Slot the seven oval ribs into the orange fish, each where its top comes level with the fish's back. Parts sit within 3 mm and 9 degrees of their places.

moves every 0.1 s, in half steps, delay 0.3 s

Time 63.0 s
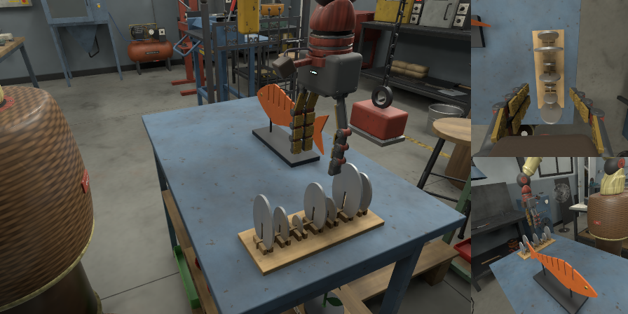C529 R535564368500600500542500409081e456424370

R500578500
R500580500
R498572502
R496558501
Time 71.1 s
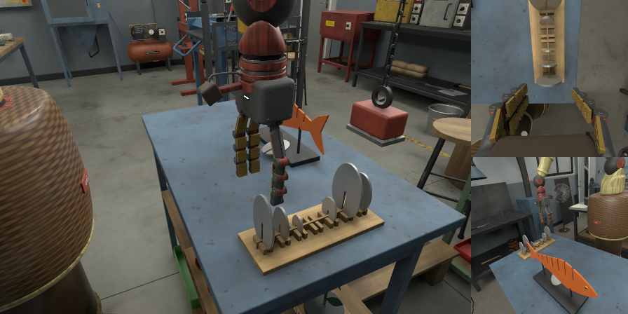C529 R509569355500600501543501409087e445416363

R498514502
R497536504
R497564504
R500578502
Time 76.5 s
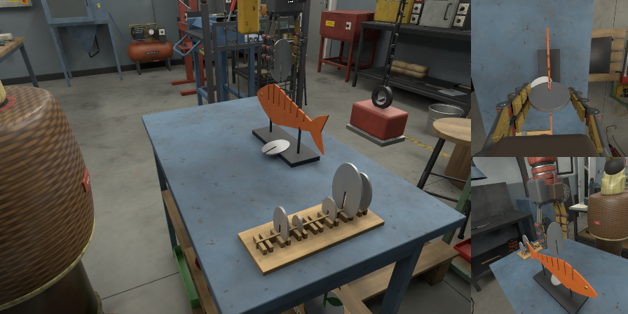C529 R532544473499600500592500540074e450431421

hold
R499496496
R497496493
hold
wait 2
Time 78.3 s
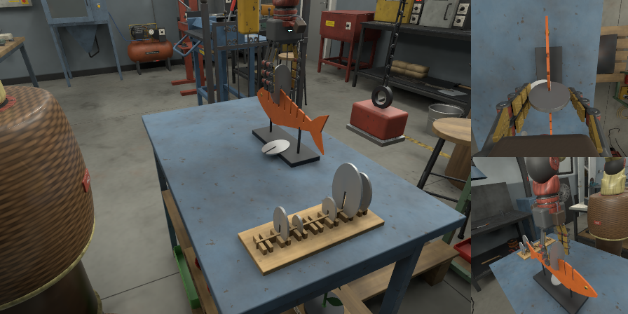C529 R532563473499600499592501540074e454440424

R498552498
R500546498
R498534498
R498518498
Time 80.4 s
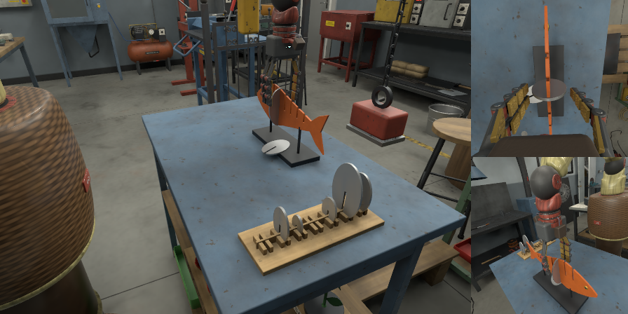C529 R532569473500600499592501540084e456446425

R490444424500536502500
R486466405500536502500
R486480395500534500500
R485494390500534500500
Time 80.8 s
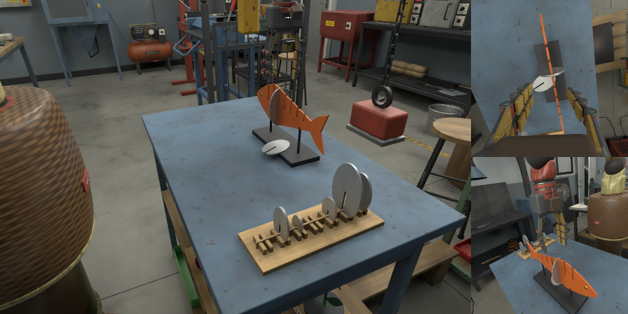C529 R531552464500600500598500521064e451432419

R483502390500534500500
R485510390498536502500
R485512390498536502500
R487516391498534502500
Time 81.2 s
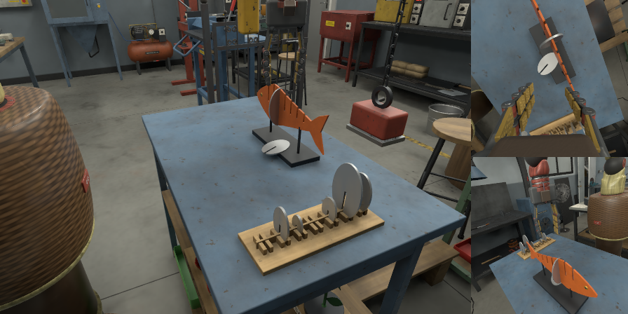C529 R528549443500600501600500496064e448422407

R485516390500534500500
R484520392500534500500
R484520392498534500500
R482522392498534502500
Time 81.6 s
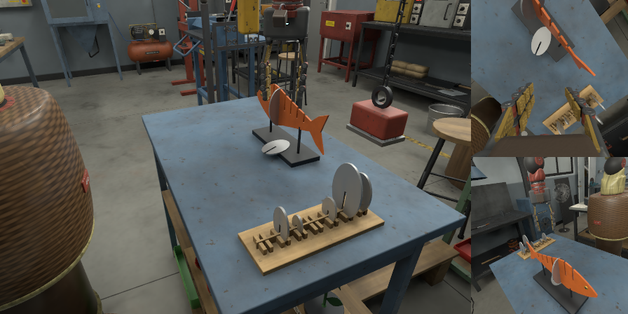C529 R526553420499600500596501470064e447418396

R484522392498534500500
R484524394498534500500
R484524394500536500500
R486524395500536500500
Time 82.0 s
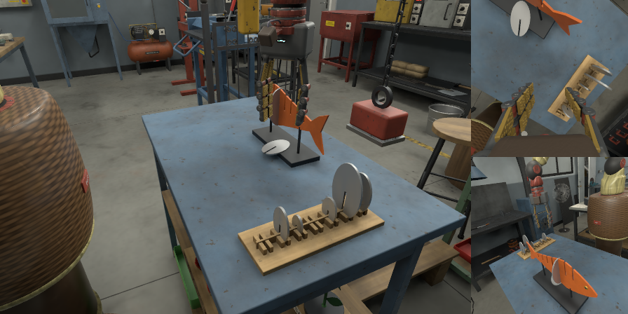C529 R523558398499600501585501447064e446417386

R484526396498534500500
R486522409498534500500
R488518423498534500500
R492512446498534500500
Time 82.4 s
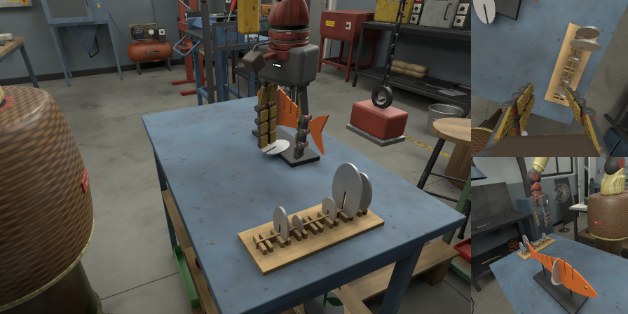C529 R520564375499600501568501427064e447417375

R493508467498532500500
R494502485498520500500
hold
R498496502500502500500
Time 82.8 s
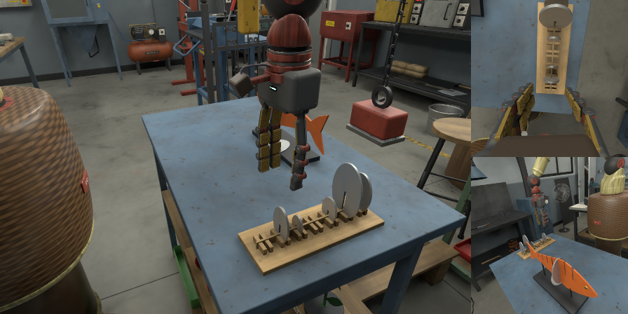C529 R518568360500600501548501412064e449419366

hold
hold
hold
hold
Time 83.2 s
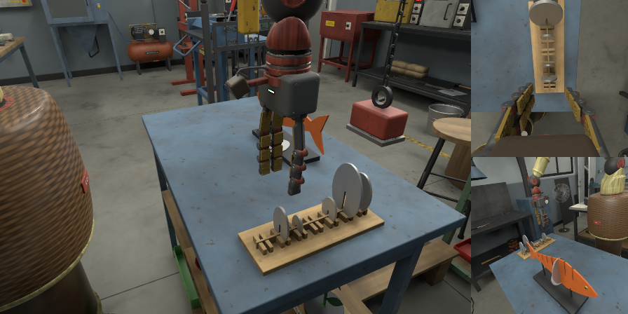C529 R518568359500600501542501409064e449420365

R495496503
R495496505
hold
hold
hold
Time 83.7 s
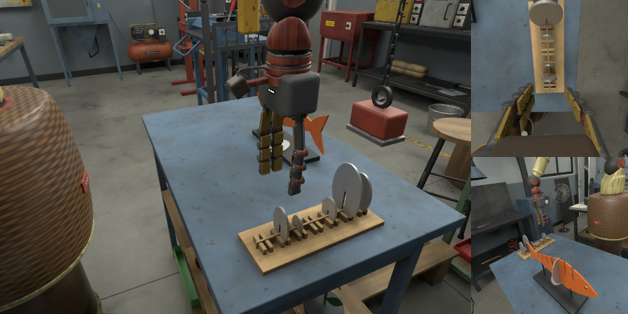C529 R518568359499600501542501409064e449420365

R498510502
R498528500
R498554500
R500570500
R498578502
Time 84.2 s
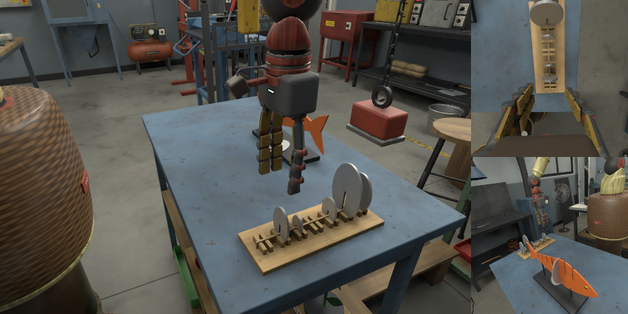C529 R518569360500600501542501409064e449420365

R498576502
R496564501
R496548501
R496532501
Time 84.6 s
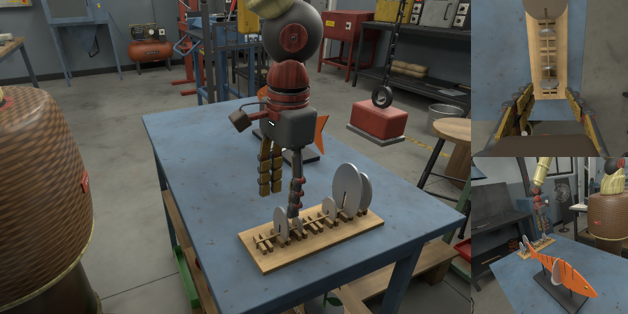C529 R518583360499600501542501409064e456429365

R496522501
hold
hold
R498496502498500500474
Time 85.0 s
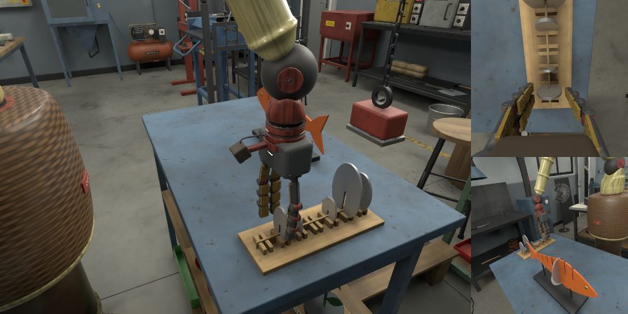C529 R518595360499600501542501409064e461437364

hold
hold
hold
hold
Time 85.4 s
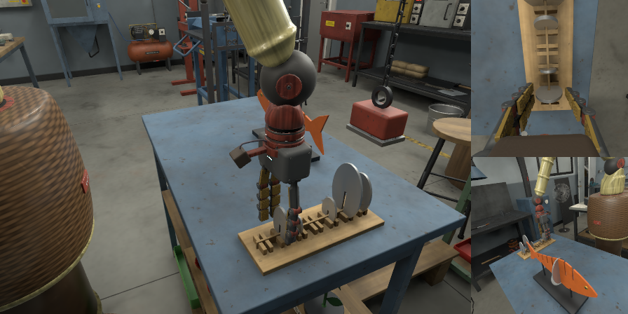C529 R518597360499600501542501409064e461438365

hold
hold
hold
hold
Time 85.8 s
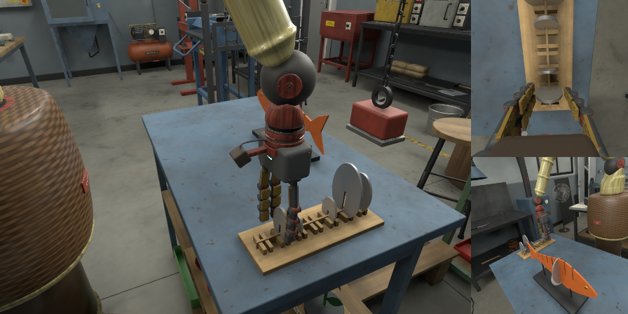C529 R518597360499600500542500409056e462438365

hold
hold
hold
R498484502
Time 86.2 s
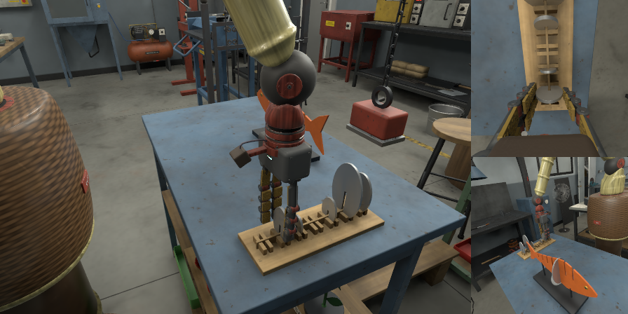C529 R518597360499600500542500409051e462438365

R498466502
R498440502
R497422504500496500500
R500414514500486500500
R504416529500474500500
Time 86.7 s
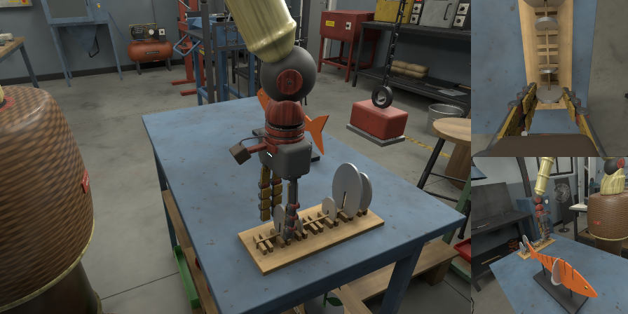C529 R518594360499600500542500409050e460436365

R510426552500466500500
R514436569500464502500
R516448581500464502500
R517456586500466500500
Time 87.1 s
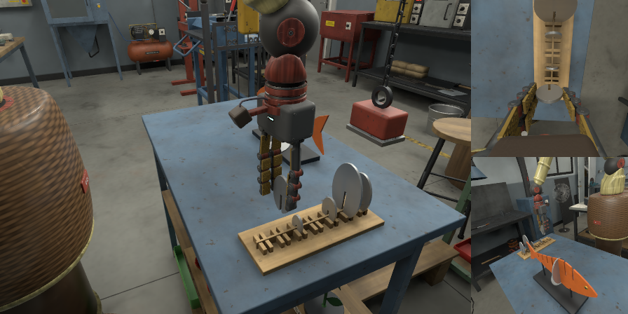C529 R518578363500600500551500414050e453425367

R517464588502466500500
R517468590502466500500
R517472590502466498500
R516474592500464498500
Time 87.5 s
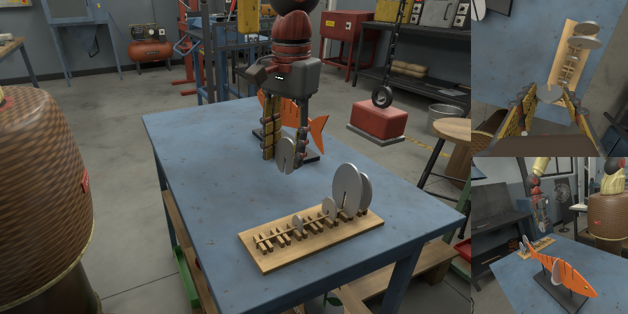C529 R522567379499600499571500430050e450420376

R518476592500464500500
R518478592502466500500
R518482590502466500500
R518484590502466498500
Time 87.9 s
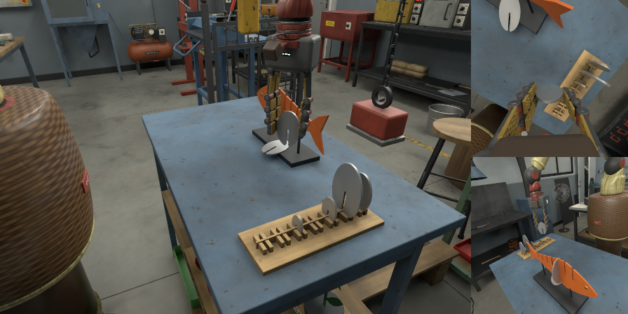C529 R526561398500600499587500451050e450420385

R518482592502466498500
R516484592500466498500
R518486590500466500500
R518488590502464500500
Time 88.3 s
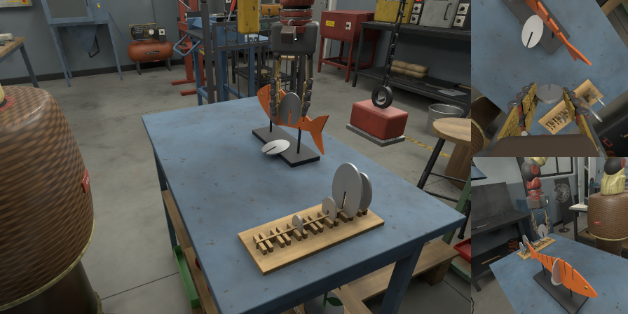C529 R530558418499600499597500474050e451423395

R519490588502464500500
R517490584502466498500
R513492573502466498500
R511492560502466498500
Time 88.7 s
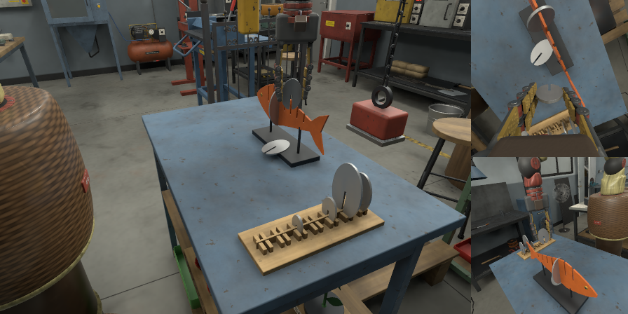C529 R534556438499600499600501500050e453428405

R508494542500466498500
R507494523500468498500
R501496508502480500500
hold
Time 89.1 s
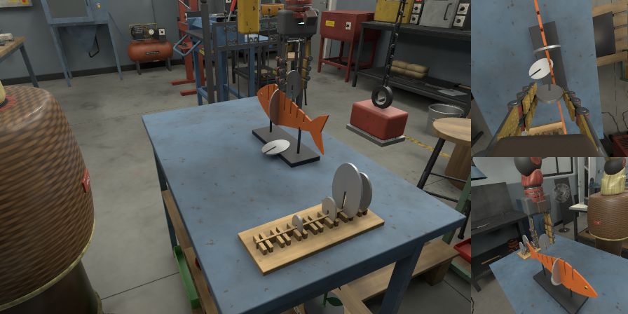C529 R538555454500600499597501525050e455433413

R498496498
hold
hold
hold
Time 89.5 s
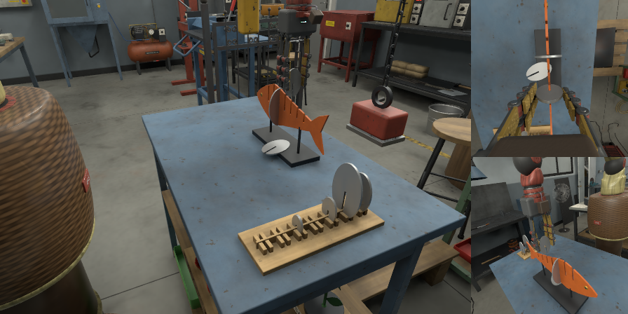C529 R539555458500600499592500539050e455435415

R499494496
R499494494
hold
hold
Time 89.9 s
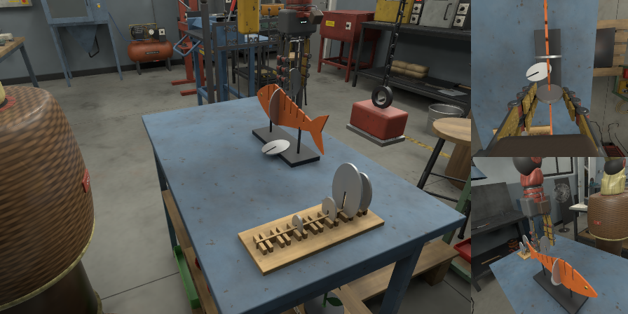C529 R539555458500600499592500539050e456435415

hold
R496508497
R496520497498498498500
R497534495
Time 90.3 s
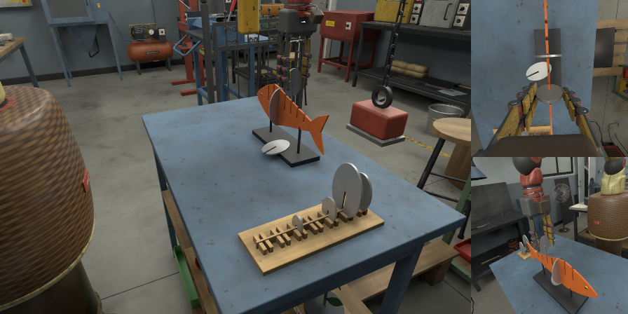C529 R539555457500600500592500539050e456435415

R499538496
R499542496
R498540498
R498534498
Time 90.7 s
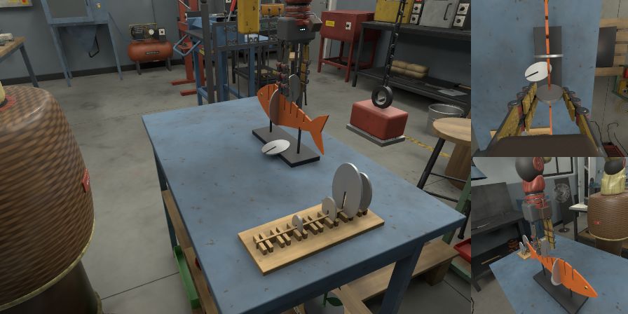C529 R539561457501600499592500540050e456437416

R496528497
R497534495
R498542498
R498536498
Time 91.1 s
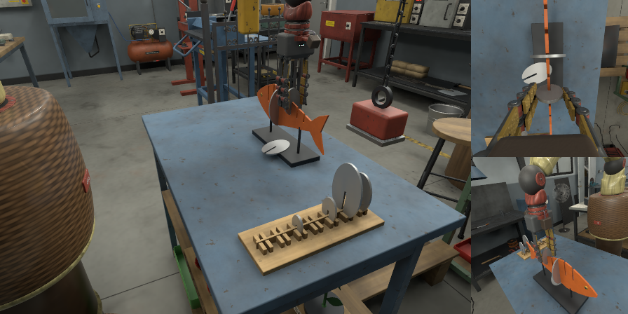C529 R539570457501600499592500540051e459442417

R498522498
R498504498
hold
hold
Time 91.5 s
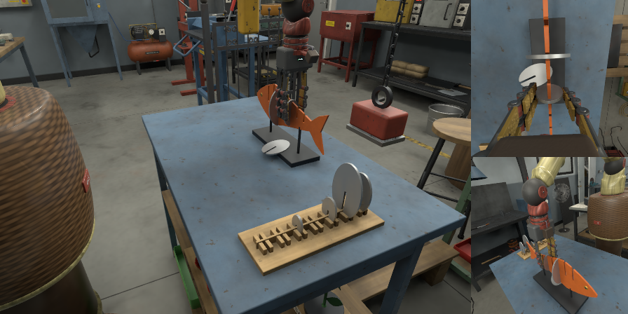C529 R539578457501600499592500540050e461447418

R498496498500500500528
hold
hold
hold
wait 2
